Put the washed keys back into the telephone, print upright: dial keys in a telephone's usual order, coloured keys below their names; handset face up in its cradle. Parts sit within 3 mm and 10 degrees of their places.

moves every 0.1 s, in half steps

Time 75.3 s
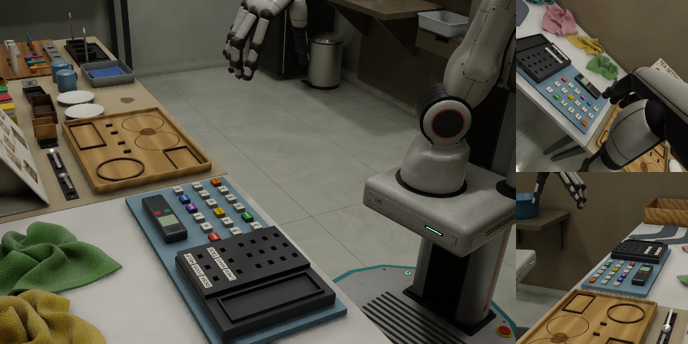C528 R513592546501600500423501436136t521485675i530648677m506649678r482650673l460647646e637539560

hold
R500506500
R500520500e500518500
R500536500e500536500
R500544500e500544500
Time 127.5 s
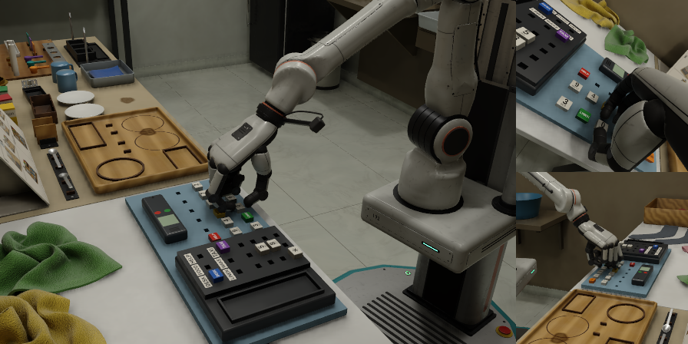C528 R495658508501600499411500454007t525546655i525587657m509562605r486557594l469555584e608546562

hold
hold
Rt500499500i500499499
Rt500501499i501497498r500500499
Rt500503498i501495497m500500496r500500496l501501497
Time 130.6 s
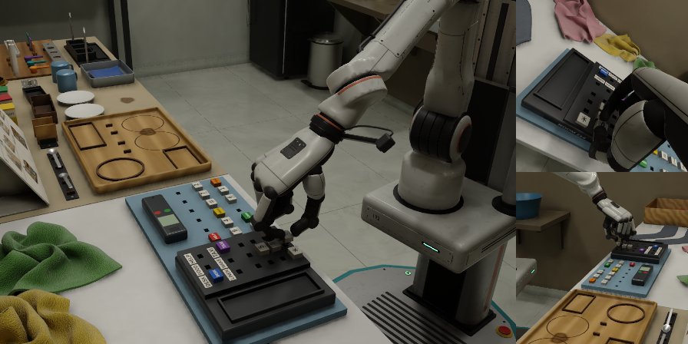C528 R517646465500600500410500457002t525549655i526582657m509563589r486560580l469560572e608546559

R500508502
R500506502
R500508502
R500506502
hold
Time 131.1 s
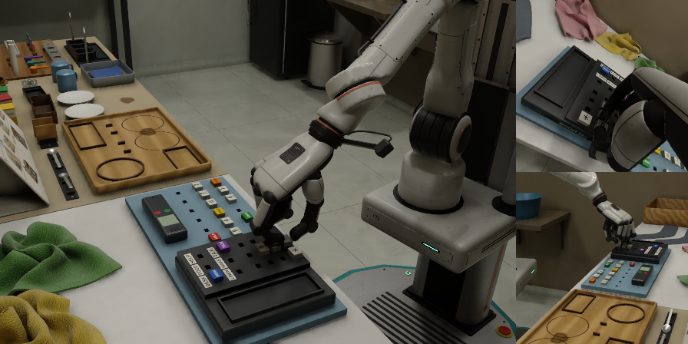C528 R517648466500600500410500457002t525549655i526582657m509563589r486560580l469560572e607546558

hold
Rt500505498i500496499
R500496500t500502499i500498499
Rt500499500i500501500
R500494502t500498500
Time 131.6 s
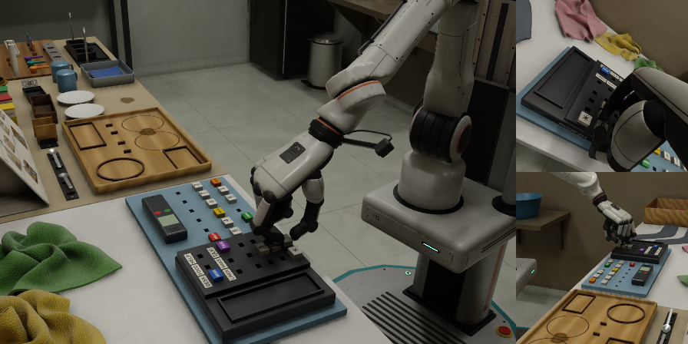C528 R517648465500600500410500457003t525549655i526583657m509563589r486560580l469560572e607546558

R496486507t500497500i500503500
R490476518t500498500i500504500m500499505r500499502l501498503
R472480541m500498510r500499505l500498505
R453490563500498500500m499499512r500496507l501497508
R442496577m499500509r500498508l501498507
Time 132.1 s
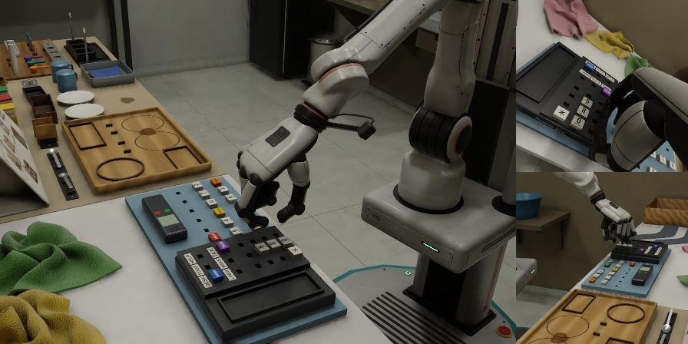C528 R509644476500600500410500456006t525546655i526587657m509562600r486557586l469557579e609546561

R438498582m500500507r500500506l500500504
R440500585500500500500m500500503r500500506l500500502
R440500585m500500503r500500503l500500503
R437502586r500500503l501500502
R440504583502498502500r500500502l501500502
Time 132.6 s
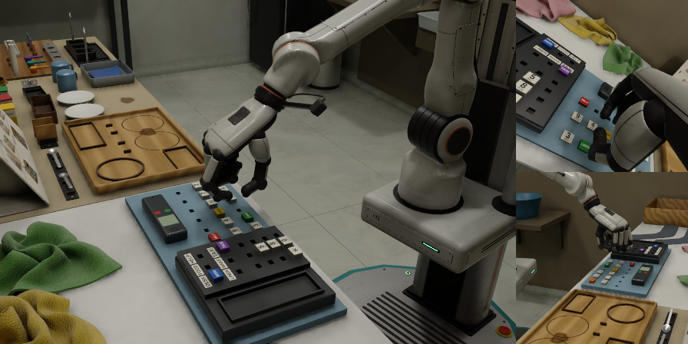C528 R492644498501600499410501456007t525546655i526587657m509561605r486557593l470556583e608546561

R444512577l501499501
R452524567
R464534549
R478536532
R490530516
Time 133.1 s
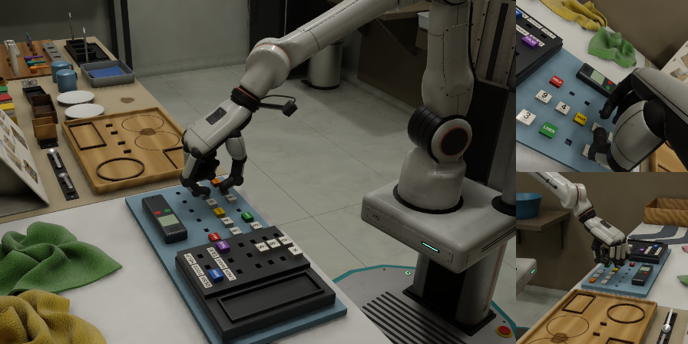C528 R482652512501600499411500455007t525546655i526587657m509561605r486557594l470555584e600547560

R499522506
R500510502
hold
R502498500500498500500
hold
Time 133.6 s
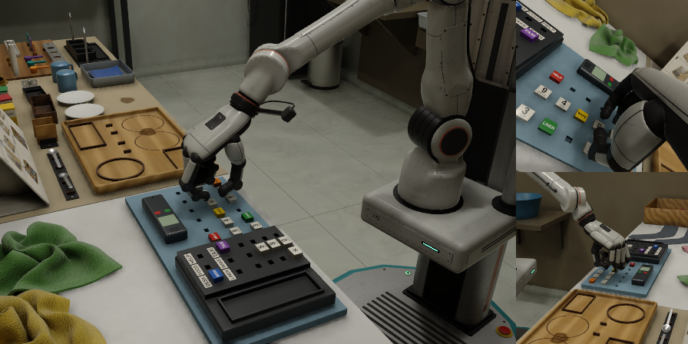C528 R482654513500600500411500454007t525546655i526587657m509561605r486557594l470555584e599547559

hold
R497506497
R493512496
R495514497
R500510500
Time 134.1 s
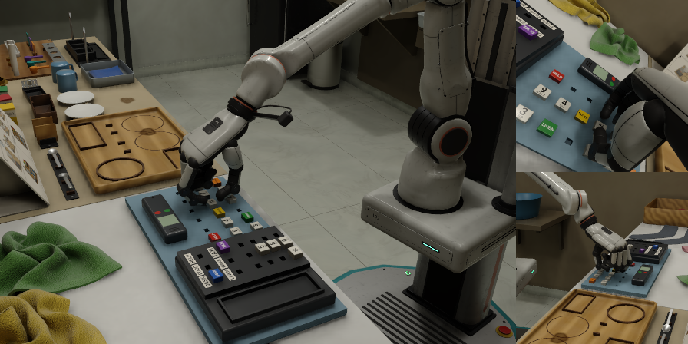C528 R481657512501600500411500454007t525546655i526587657m509561605r486557594l470555584e597547559

R502506500
R502504500
hold
hold
Rt500503500i500497500
Rt500505500i500495500
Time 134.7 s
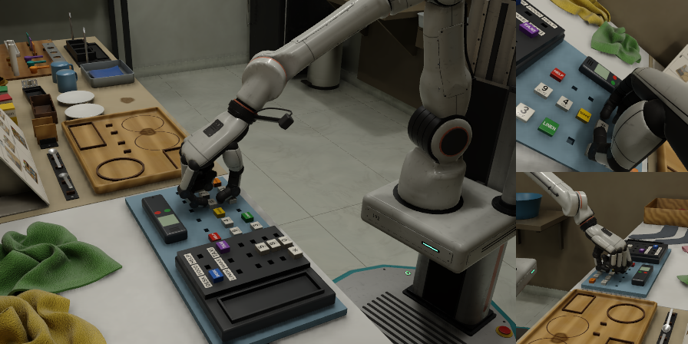C528 R481658512501600500411500454005t525548655i526586657m509561605r486557594l470555584e596548559

Ri500495500
Rt500504500i501495500
Rt500499499i500499499
Rt500502498i500497498m500500499r499500498l500500499
Rt500504497i500496497m500500496r500500496l500500496
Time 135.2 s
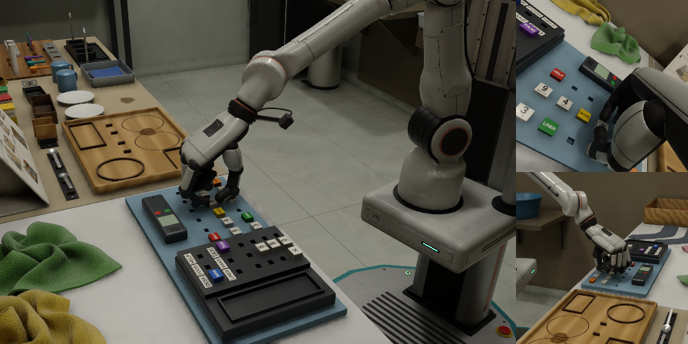C528 R481658512500600500411500454002t524549655i526583656m509561605r486557593l470555584e596548559

Rt501506497i501495497m500500495r500500496l501501496
R500496500i501495498m500500495r500500496l501501496
R500484500i501494498m500500495r500500496l501501496
R502468498m500500496r500500496
R513446489m500500496r500501496l500501497
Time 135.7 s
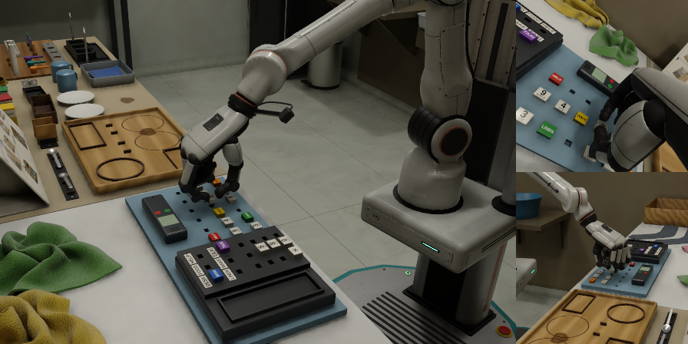C528 R481653511500600500411500454001t525549655i526583657m509562597r486557587l470557578e598547559

R524434475m500500496r500501496l500501497
R539440455
R553456438i501494497m500500496r499501496l500501497
R561474428
R564486424500500500500m500501497r499501497l500501498
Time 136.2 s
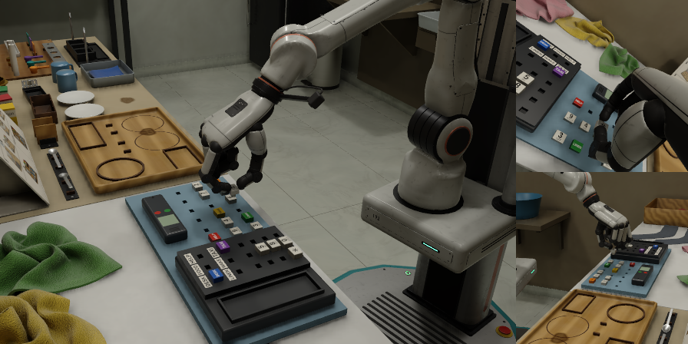C528 R494641496500600500411500454001t525549655i526583657m509562591r486558581l469558573e608546561

R564494424500502500500
R564500424m500502498r500502499l500501499
R559502427
R553502438498502498500
R544510450r500502499
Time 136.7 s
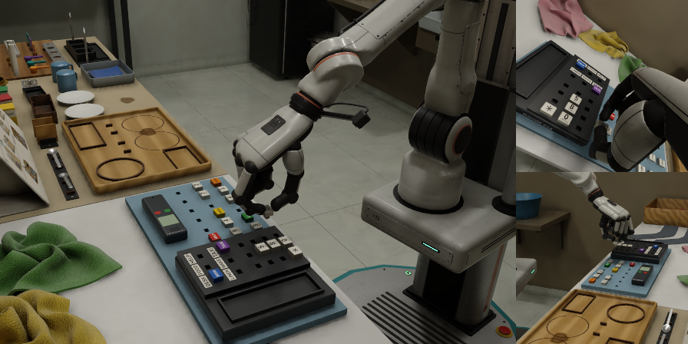C528 R510641477499600501410499456003t525549655i526583657m509564589r486560580l469559572e611546563

R531516464
R517520479498500498500
R508516492
R504510499
hold
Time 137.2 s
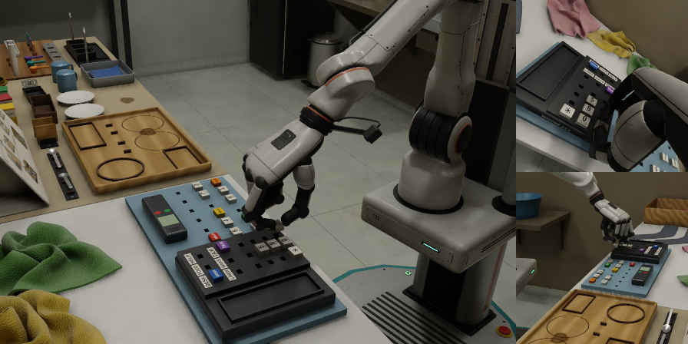C528 R514645473500600500410500456003t525549655i526583657m509564589r486561579l469559572e610546561

hold
hold
R500500502
R498506502500496500500
R498508500500494500500
R500508500
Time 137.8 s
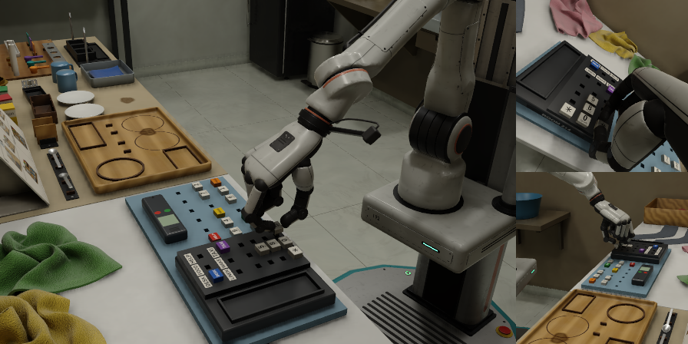C528 R513646473500600500411500454003t525549655i526583657m509564589r486561579l469559572e609546561

R502508502
R502508502
R500510502
R500508502
hold
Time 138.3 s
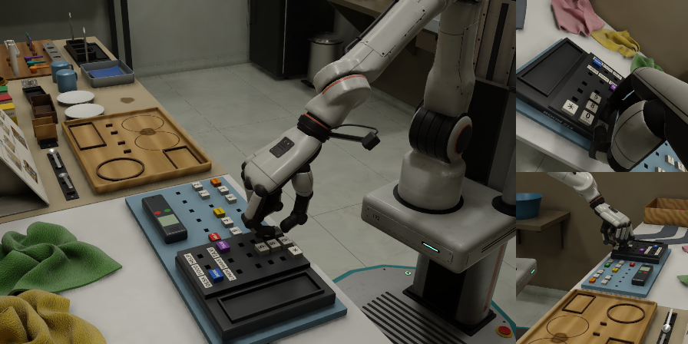C528 R513649473500600500411500454003t525549655i526582657m509564589r486561579l469559572e609546560

hold
Rt500505498i501496498
R502498502t500502499i500498499
R502496502t500499500i500501500
R500494502t500498500
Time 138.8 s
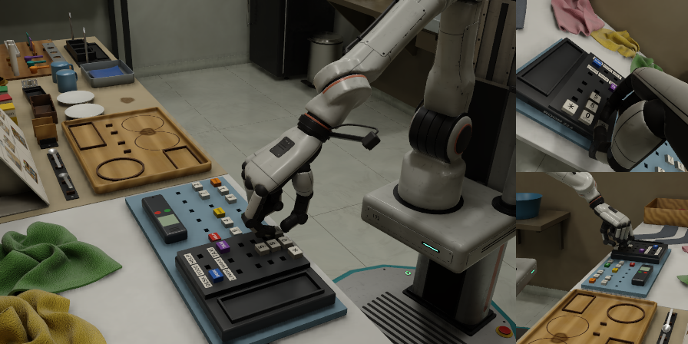C528 R513649473500600500411500454003t525549655i525582657m509564589r486561579l469559572e609546560

R497482505t500497500i500503500
R491474514t500498500i499504500m500499505r500498503l501498503
R473478539m500499508r500496505l501497504
R453486565m500499508r500497509l501497508
R441492579m500500509r500499506l500500505
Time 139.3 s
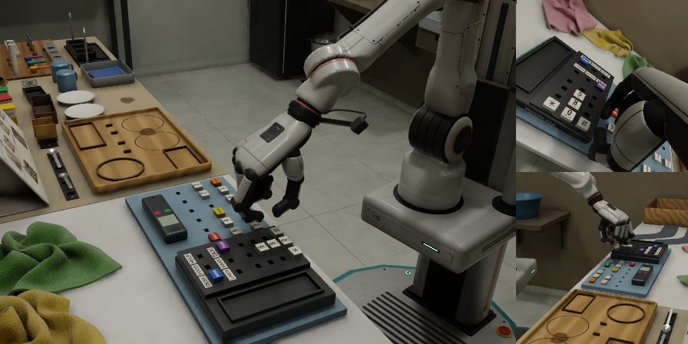C528 R507644481500600500411500454007t525546655i525587657m509563596r486558585l469556577e610546562

R438496584m500499507r500499504l500499504
R438500586m500498505r500500503l500500502
R437500588i500499500m500500503r500500503l501500502
R437502586m500500503r500500503l501500502
R440506585r500500503l501500502
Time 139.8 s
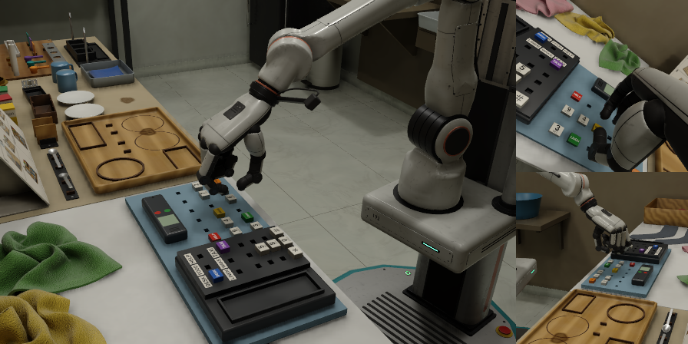C528 R490644504501600499411500454006t525546655i525587657m509561604r486558591l469556582e607546561

R443514579r500500503l500500502
R449522571l500500502
R464530551l500499502
R478536536
R490532518
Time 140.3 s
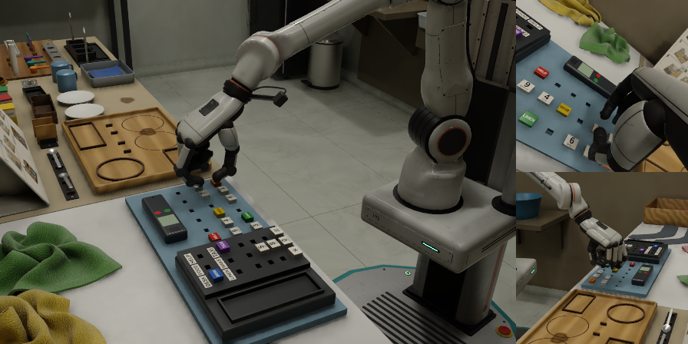C528 R478651520501600499411501454006t525546655i525587657m509561605r486557594l469555585e598547560

R496522507
hold
R502502500
hold
hold
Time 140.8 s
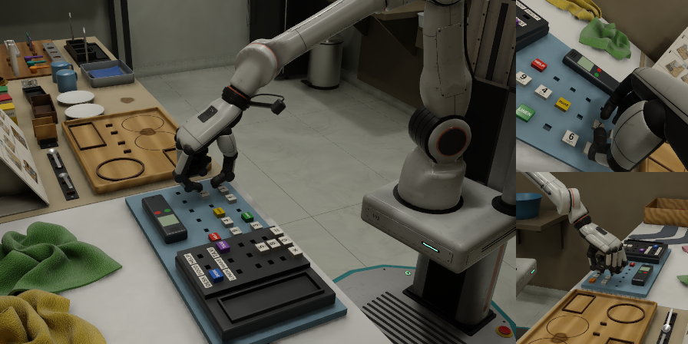C528 R477654521501600500411500454006t525546655i525587657m509561605r486557594l469555585e596547560

R497506497500500502500
R493512496
R497514497
R500510500
R502508500
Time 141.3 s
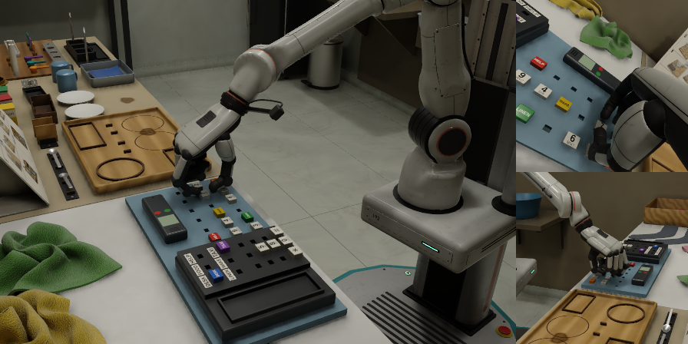C528 R476657521500600500411500454006t525546655i525587657m509561605r486557594l469555585e594548560

R500504500
hold
hold
Rt500503500i501497500
Rt500505500i501494500
hold
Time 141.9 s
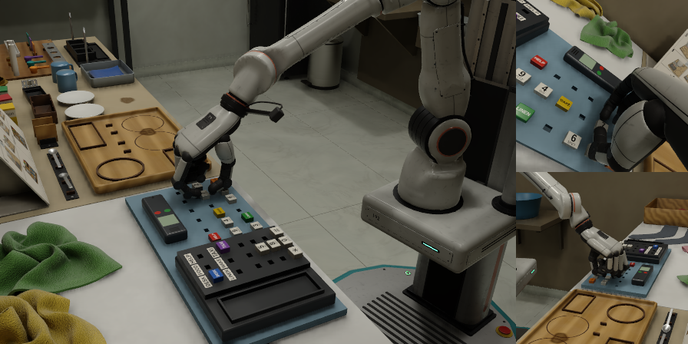C528 R476658521500600500411500454003t525549655i526584657m509561605r486557594l469555585e594548560

Rt499504500i500494500
Rt500500499i500498499l501500499
Rt501502498i501497498m500501498r500500498l501501498
Rt501505497i501495496m500499495r500500496l501501496
Rt501506497i501495497
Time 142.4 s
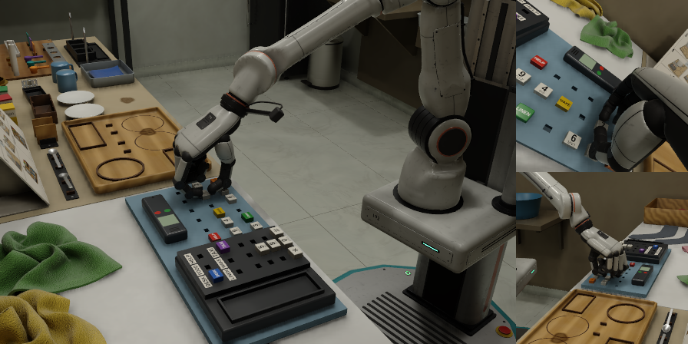C528 R476658521500600500411500454002t524549655i526582657m509562603r486558592l470556583e594548560

R502496500t501507497i501494497m500500495r500500496l501501496
R502484500m500500495r499500496l501501496
R502466498r499500496
R512446484m500500496r500501496l500501497
R522434466m500500496r500501496l500501497
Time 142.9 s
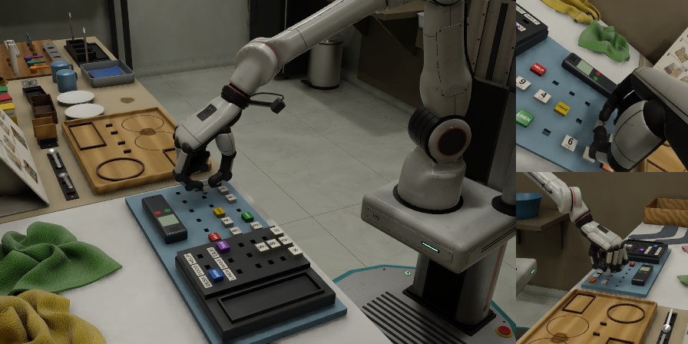C528 R477651519500600499411499454001t525549655i526582657m509561596r486557586l470557577e598547560

R536442442
R546460424m500501496r500501496l500501497
R552476413
R552486413
R552492413m500502498r499502498l500501498
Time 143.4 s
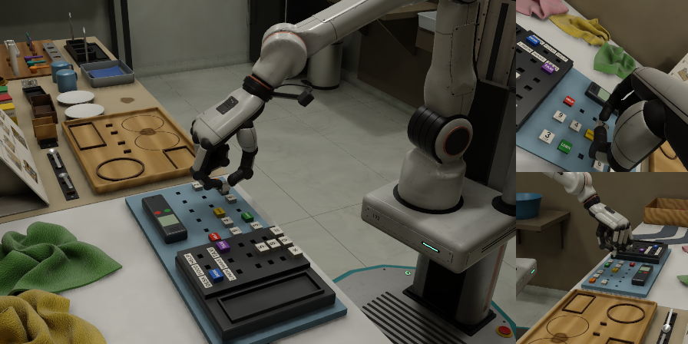C528 R489641499499600500411499454002t525549655i526582657m509562591r486559581l469559573e606546561

R555498412498502498500
R555500412
R555500412
R555500412
R552500413
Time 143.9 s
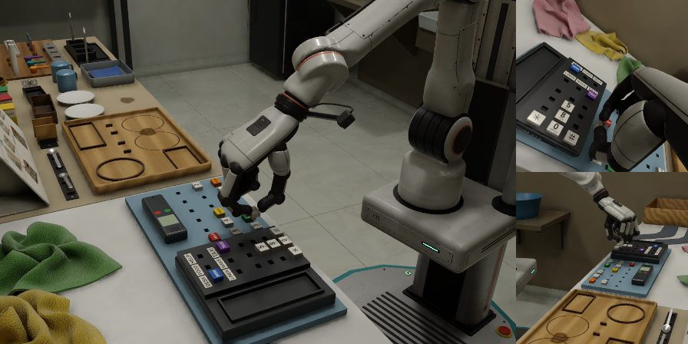C528 R504641475499600501411500455003t525549655i526582657m509564589r486560580l469560572e606546559

R549500419
R545502428
R536508442
R526514457
R515520477
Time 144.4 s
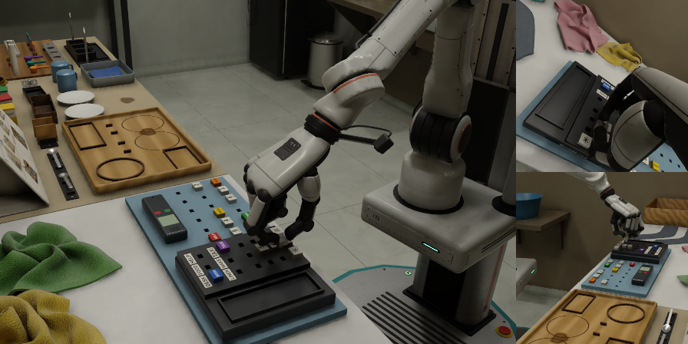C528 R515643456499600501411500455003t525549655i526582657m509564589r486560580l469560572e603547553

R508516492498502500500
R502508498
hold
hold
hold
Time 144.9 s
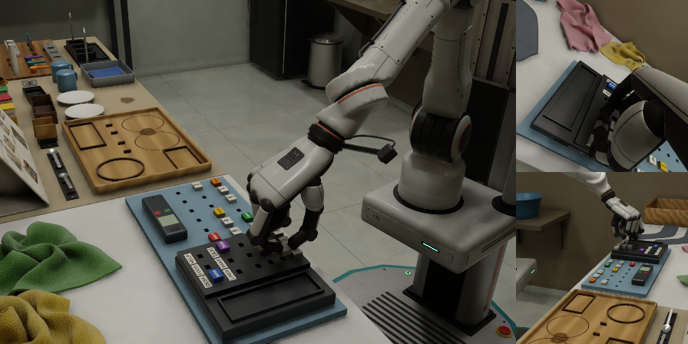C528 R516645455500600500410500456003t525549655i526582657m509564589r486560580l469560572e603547552

R502500502
hold
R502502502500502500500
R502504502500506500500
R502508502
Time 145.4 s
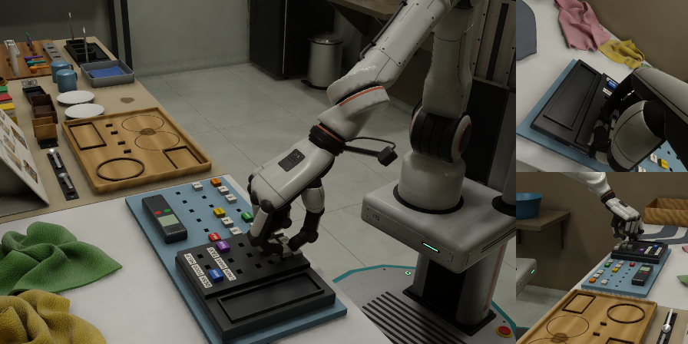C528 R516646455500600500409500458003t525549655i526582657m509564589r486560580l469560572e603547552

R500508502
R500506502
R500506502
hold
R500500502
